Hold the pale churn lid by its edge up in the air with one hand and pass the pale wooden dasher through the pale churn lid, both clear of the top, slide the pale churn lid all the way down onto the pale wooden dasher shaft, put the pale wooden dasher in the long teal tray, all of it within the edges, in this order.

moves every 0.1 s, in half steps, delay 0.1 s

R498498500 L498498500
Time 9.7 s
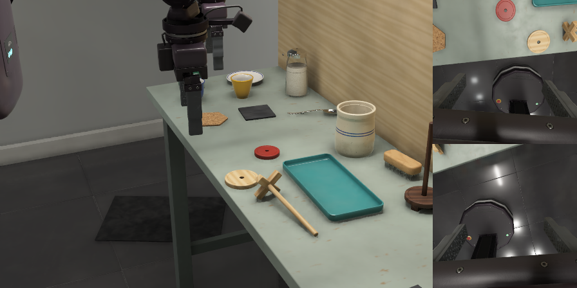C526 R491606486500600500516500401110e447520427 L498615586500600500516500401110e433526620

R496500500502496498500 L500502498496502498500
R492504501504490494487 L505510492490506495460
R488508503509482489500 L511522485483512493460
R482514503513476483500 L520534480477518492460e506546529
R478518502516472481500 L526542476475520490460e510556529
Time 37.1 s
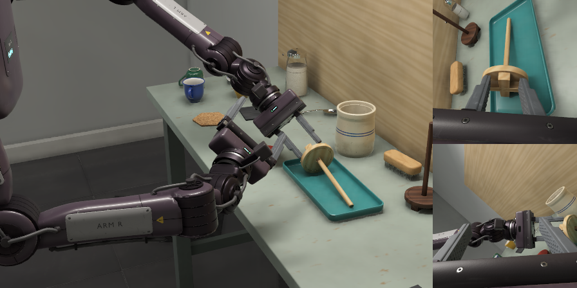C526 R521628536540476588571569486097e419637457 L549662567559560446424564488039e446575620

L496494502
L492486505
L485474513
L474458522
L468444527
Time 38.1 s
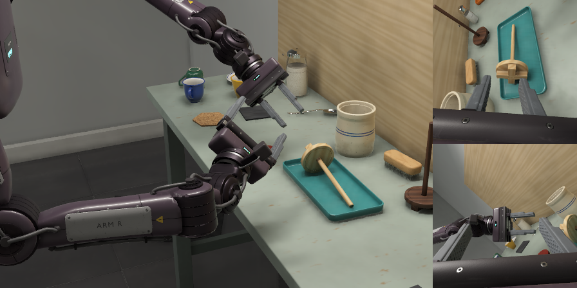C526 R521628536540476588571569486097e419637456 L540645575560560446424564488039e435565634

hold
hold
hold
hold
hold
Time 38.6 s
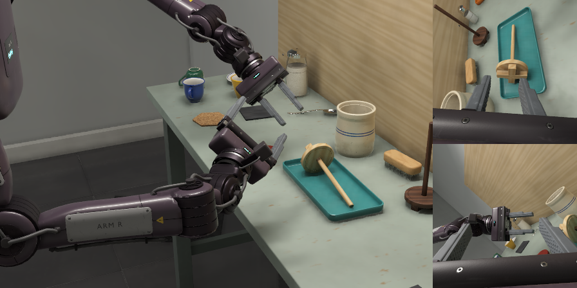C526 R521628536540476588571569486097e419637457 L540645575559560446424564488039e435565634

L498498500
hold
hold
L498498500
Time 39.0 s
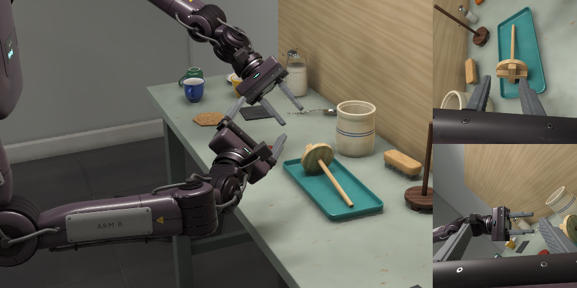C526 R521628536540476588571569486097e419637457 L540645575559560446424564488039e435565634

done
